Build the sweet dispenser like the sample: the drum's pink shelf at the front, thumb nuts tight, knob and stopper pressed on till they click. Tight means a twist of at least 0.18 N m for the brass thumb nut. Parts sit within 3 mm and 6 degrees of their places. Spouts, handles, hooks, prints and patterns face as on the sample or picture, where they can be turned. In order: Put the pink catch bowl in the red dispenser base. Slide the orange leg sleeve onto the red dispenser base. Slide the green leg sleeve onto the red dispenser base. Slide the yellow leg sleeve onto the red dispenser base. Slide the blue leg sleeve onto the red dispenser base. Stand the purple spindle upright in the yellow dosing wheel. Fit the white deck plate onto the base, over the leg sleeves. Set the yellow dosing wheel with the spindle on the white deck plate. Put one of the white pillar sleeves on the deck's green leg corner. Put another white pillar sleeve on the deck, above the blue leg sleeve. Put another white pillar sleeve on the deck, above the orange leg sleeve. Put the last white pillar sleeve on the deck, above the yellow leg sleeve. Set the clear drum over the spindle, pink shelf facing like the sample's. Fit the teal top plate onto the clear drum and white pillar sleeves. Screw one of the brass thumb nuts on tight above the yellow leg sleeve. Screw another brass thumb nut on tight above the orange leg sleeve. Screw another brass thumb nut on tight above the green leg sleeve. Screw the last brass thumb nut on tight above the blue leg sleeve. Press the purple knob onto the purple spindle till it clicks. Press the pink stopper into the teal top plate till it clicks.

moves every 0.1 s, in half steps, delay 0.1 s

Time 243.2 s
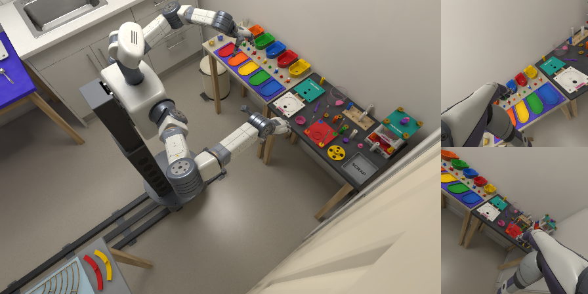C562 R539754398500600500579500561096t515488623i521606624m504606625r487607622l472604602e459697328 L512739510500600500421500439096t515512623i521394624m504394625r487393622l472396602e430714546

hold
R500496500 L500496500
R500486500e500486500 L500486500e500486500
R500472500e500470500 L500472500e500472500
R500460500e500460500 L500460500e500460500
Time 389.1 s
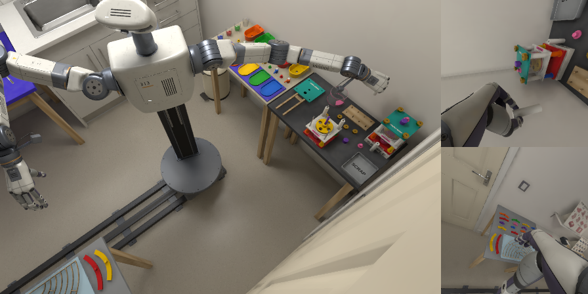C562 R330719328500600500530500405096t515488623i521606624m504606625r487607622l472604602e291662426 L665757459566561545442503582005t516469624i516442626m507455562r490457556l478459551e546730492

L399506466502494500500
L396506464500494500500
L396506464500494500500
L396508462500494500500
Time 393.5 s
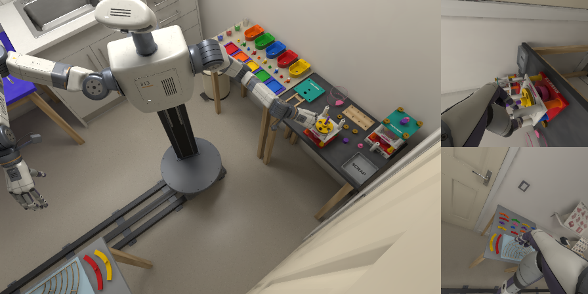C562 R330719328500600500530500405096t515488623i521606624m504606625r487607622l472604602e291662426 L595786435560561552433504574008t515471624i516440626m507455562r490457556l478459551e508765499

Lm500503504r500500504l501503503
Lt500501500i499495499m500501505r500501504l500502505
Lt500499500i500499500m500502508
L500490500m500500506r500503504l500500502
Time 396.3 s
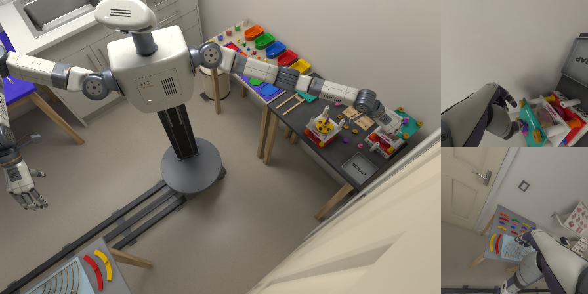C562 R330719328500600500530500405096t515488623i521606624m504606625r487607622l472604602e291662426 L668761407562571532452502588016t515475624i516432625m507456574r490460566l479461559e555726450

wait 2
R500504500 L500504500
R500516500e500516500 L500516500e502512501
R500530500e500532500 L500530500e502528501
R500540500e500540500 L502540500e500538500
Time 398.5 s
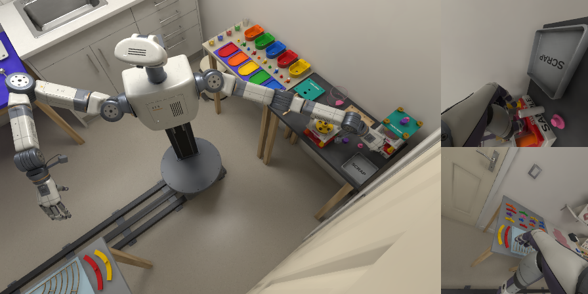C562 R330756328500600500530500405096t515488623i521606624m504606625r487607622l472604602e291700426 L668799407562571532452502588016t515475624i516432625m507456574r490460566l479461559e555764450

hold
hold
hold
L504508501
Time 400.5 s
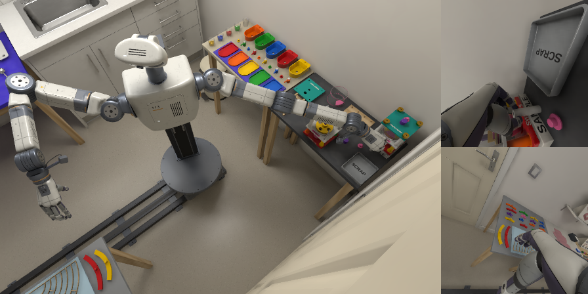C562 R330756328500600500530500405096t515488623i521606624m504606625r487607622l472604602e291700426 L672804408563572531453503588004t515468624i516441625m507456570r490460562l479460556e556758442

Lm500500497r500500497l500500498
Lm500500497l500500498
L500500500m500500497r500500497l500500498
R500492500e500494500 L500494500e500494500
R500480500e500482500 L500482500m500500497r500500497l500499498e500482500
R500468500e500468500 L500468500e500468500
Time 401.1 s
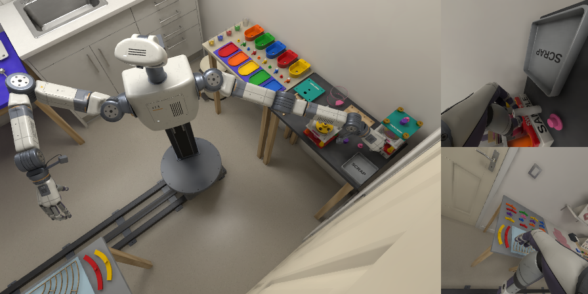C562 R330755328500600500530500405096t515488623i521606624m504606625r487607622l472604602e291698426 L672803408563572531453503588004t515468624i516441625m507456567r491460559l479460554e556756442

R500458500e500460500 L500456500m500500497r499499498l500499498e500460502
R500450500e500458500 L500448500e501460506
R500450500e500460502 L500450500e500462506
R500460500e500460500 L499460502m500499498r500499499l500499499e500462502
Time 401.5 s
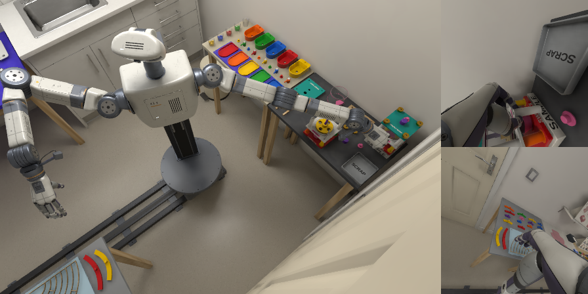C562 R330745328500600500530500405096t515488623i521606624m504606625r487607622l472604602e291689426 L672792408563572531453503588004t515468624i516441625m507456564r490459557l478459551e556748443

R500460500e500458500 L499460502e500460500
R500458500e500456500 L500458500e500454498
R500456500e500458500 L500456498r500498499e500456500
R500458500e500458500 L500458498e500458500
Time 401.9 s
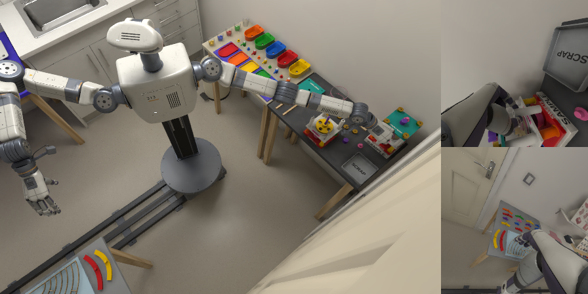C562 R330736328500600500530500405096t515488623i521606624m504606625r487607622l472604602e291680426 L672783408563572531453503588005t515468624i516441625m507455562r490458556l478458551e556739443

R500460500e500458500 L500458500e500458500
R500462500e500458500 L500460500e500458500
R500458500e500458500 L500458500e500458500
R500456500e500458500 L500458502e500458500
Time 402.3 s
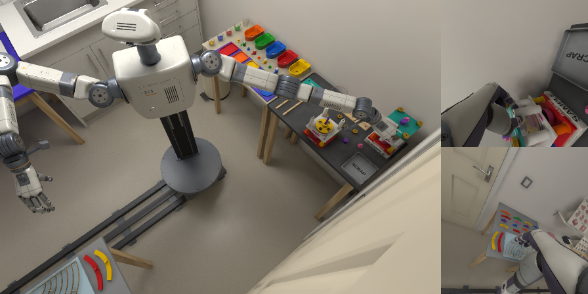C562 R330725328500600500530500405096t515488623i521606624m504606625r487607622l472604602e291670426 L672773408563572531453503588005t515468624i516441625m507455562r490457556l478458551e556729443

R500462500e500458500 L500462500e500458498
R500470500e500458500 L500470500e499458494
R500482500e500470500 L500482500e499468494
hold
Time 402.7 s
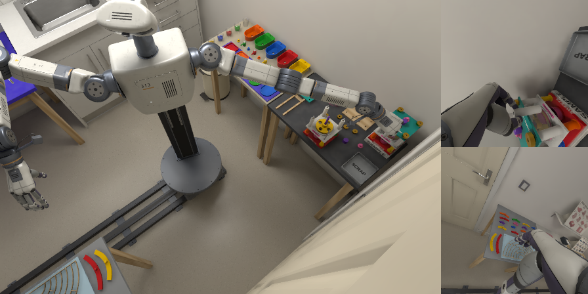C562 R330719328500600500530500405096t515488623i521606624m504606625r487607622l472604602e291662426 L672766408563572531453503588005t515468624i516441625m507455562r490457556l478458551e556721442

L500498498
hold
hold
hold
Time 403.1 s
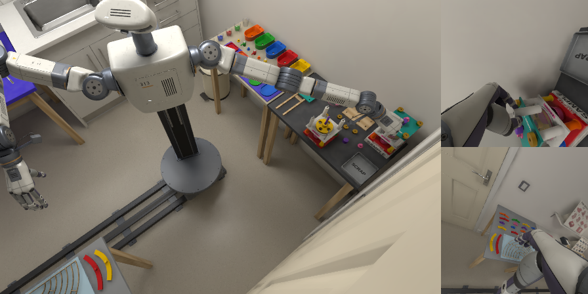C562 R330719328500600500530500405096t515488623i521606624m504606625r487607622l472604602e291662426 L672766408563572531453503588005t515468624i516441625m507455562r490457556l478458551e556721442

L492482502500498500500t503489497i501510497
L483468504
L467474506500496500500
L450488506
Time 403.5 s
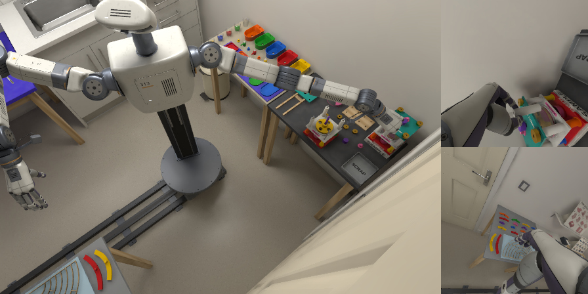C562 R330719328500600500530500405096t515488623i521606624m504606625r487607622l472604602e291662426 L668762409562571532451503587004t517467624i516440625m507455562r490457556l478458551e555727452

L437496505500496500500e484540576
L423496507500494500500e475546574
L409496508500494500500e471546573
L403498510500494502500t500489497
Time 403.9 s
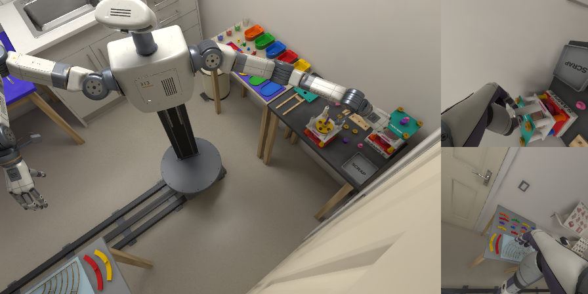C562 R330719328500600500530500405096t515488623i521606624m504606625r487607622l472604602e291662426 L649761411561571535448503585004t517467624i516440625m507455562r490457556l478458551e551736469

L404498512500492502500
L403500514500492500500
L404500512500492500500
L406500511500492502500
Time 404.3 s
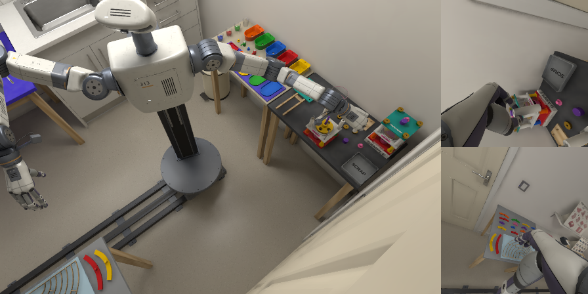C562 R330719328500600500530500405096t515488623i521606624m504606625r487607622l472604602e291662426 L631761413560571537444503583004t517467624i516440625m507455562r490457556l478458551e543744481

L412498510500492502500
L420500510502492501500
L436500508
L456500505500496500500
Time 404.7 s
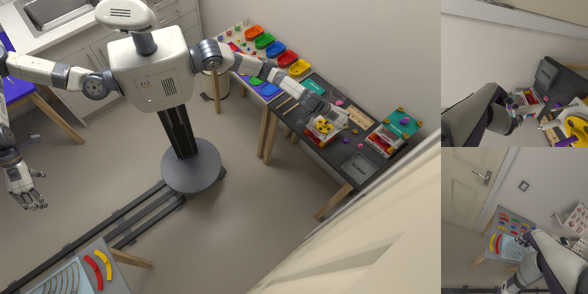C562 R330719328500600500530500405096t515488623i521606624m504606625r487607622l472604602e291662426 L613760416558571541440503580004t517467624i516440625m507455562r490457556l478458551e536750485

L474500502
L488502501
hold
L500500500500500502500
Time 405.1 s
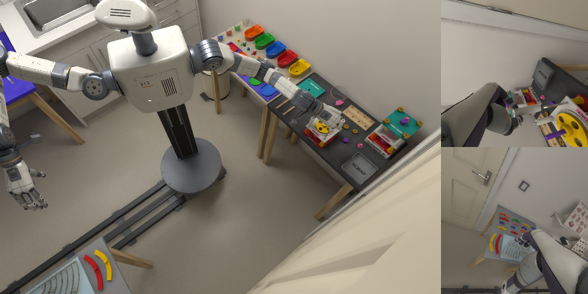C562 R330719328500600500530500405096t515488623i521606624m504606625r487607622l472604602e291662426 L610760416557571541439503579004t517467624i516440625m507455562r490457556l478458551e535752486

hold
Lt500490497i502511496
hold
L502504500504500501500
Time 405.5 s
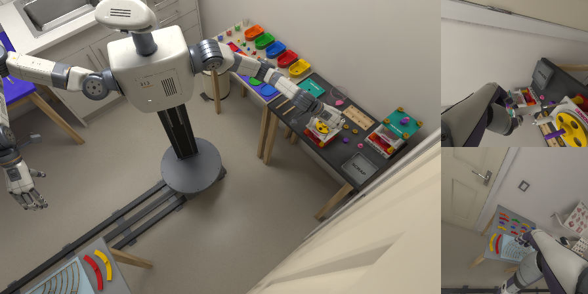C562 R330719328500600500530500405096t515488623i521606624m504606625r487607622l472604602e291662426 L610760416557571541439502579004t516467624i516441625m507455562r490457556l478458551e535751486

L502508500
L500510500502500501500
L500512500
L500512500
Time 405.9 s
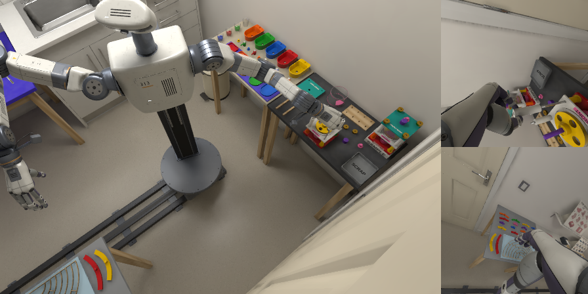C562 R330719328500600500530500405096t515488623i521606624m504606625r487607622l472604602e291662426 L610763416556571543439500579004t516467624i516441625m507455562r490457556l478458551e535751486

L500512500
L500512500
L500512500
L500500500
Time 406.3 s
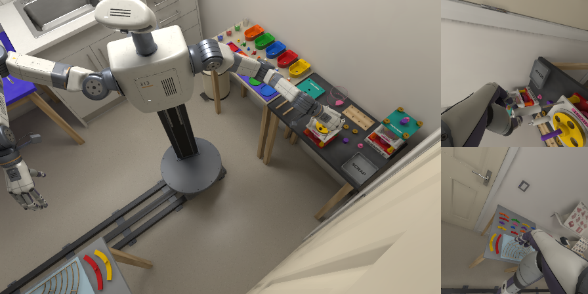C562 R330719328500600500530500405096t515488623i521606624m504606625r487607622l472604602e291662426 L610764416556571542439501579004t515467624i516441625m507455562r490457556l478458551e535752486

hold
hold
hold
hold
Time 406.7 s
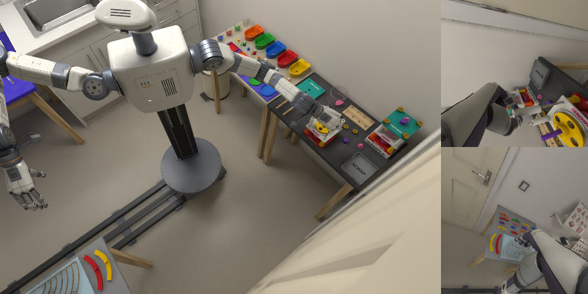C562 R330719328500600500530500405096t515488623i521606624m504606625r487607622l472604602e291662426 L610764416556571543439500579004t515467624i516441625m507455562r490457556l478458551e535752486

hold
L500496500
L500492500
L500492500
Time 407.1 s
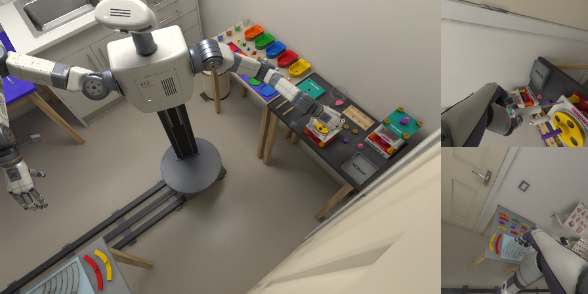C562 R330719328500600500530500405096t515488623i521606624m504606625r487607622l472604602e291662426 L610763416556571543439500579004t515467624i516441625m507455562r490457556l478458551e535752486

L500494500
hold
hold
hold
L500500500498500499500t502489497i501510497
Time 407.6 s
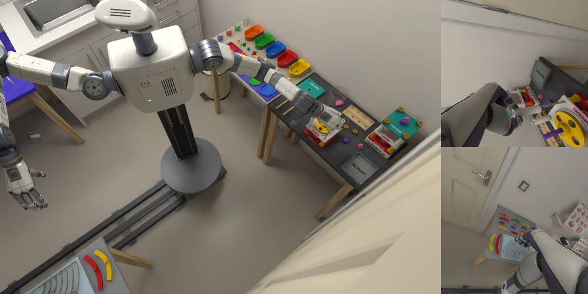C562 R330719328500600500530500405096t515488623i521606624m504606625r487607622l472604602e291662426 L610762416556571543439500579004t515467624i516441625m507455562r490457556l478458551e535751486

L500500500495500497500
L500504502495500497500
L500506502
L500508500
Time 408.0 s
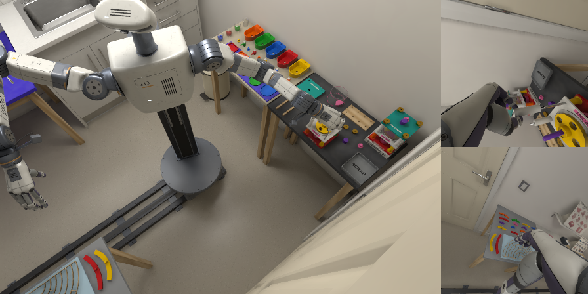C562 R330719328500600500530500405096t515488623i521606624m504606625r487607622l472604602e291662426 L610763416557571541439503579004t516467624i516440625m507455562r490457556l478458551e534753486

L500510498
L500508500
L500508500
L500506500
